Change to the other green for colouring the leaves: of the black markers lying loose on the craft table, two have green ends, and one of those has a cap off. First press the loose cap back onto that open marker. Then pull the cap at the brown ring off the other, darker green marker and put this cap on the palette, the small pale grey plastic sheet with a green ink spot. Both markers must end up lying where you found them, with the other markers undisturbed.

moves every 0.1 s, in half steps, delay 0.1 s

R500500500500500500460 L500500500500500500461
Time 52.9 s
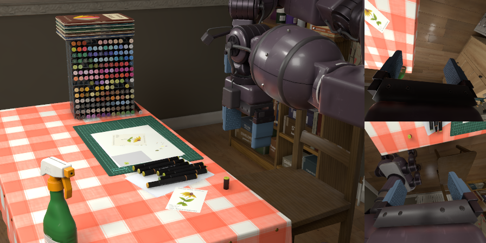C519 R542576574500600500456500590094e576527654 L534583478500600500544500410094e580544405

R495516509500500500460 L501508512504494497500
R489540521500500500460 L500520527509488496500
R483566538 L501532546515480492500
R477584549 L499538558518474491500
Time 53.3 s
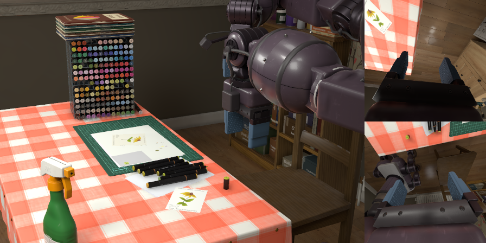C519 R540581577500600500456500590091e577528655 L534585482502600504549503413064e579546407

R475592552500500500468e529518513 L501544564522470489500
R474594554 L500544565523468490500
R474594554 L500544565523468490500
R474594554 L500544565521470490500
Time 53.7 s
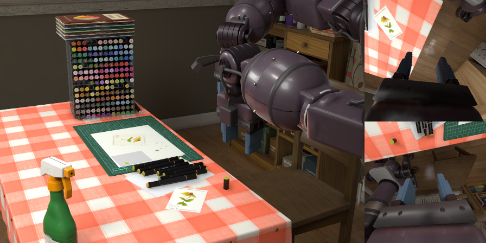C519 R534601589500600500456500590052e583533657 L534595496507597522569511428055e578559414

R467594546 L499546567522470489500
R457592532 L498546564523470490500
R448578509e439508478 L499540558521472490500
R445558489e431510473 L499534549517476493500
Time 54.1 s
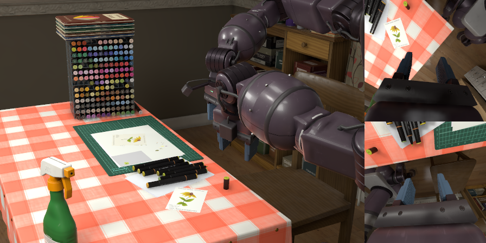C519 R528618595500600500456500590052e580536656 L534603507508593536581515444055e579567420

R444540478e443532475 L499528545514480494500e507532522
R440536467 L498530544517478493500
R434532454 L497530550517476493500
R427534444 L500540556519474490500
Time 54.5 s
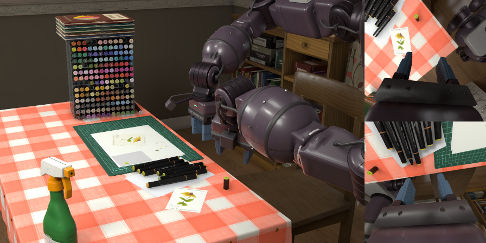C519 R516626591500600500456500590052e569543651 L534608517506588547590516459055e580575425

R419530435 L497542559521472490500
R418530433 L496542563522470491500
R416530432 L498542564522470491500
R417528435 L496542563522470489500
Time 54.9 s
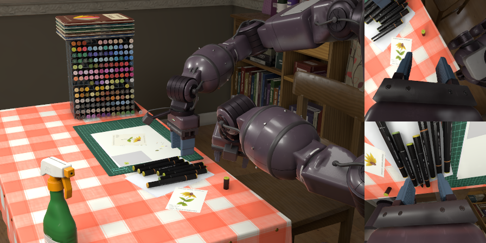C519 R500633578500600500456500590052e558562641 L533617529502580560597514479055e584585432

R427526442500498500500 L496542563522468489500
R444518455e465542446 L496540563523468490500
R472510476 L498542564523470490500e522534541
L497542559521470490500e509516531
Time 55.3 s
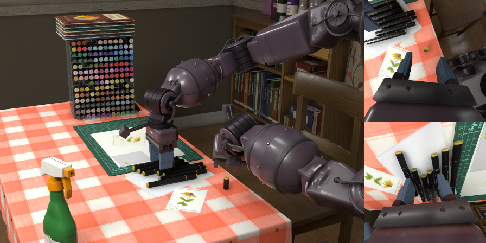C519 R487637568501600500455500589052e548573627 L532625542493570571600507502055e589595441

L496536552518474491500e501502523
L499526540514480494500e500502518
R500500500 L498514521508488497500e499500511
hold
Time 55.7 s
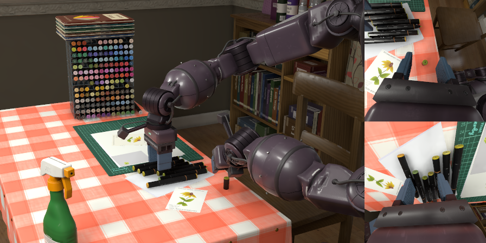C519 R486638567501600500455500590052e547574626 L532632552485562577598500519055e591597447

hold
hold
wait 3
R498506481 L505520496500500500475
R500514462499502502500 L506540492
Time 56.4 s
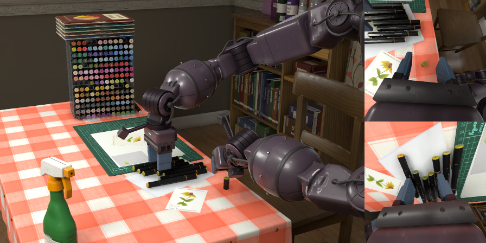C519 R486638567500600500455500590052e547574626 L532632552484562577598500520055e591597447

R500518448 L507548490
R498516452 L503538495
R499518470 L503532499
R499522488 L500530500500500500469
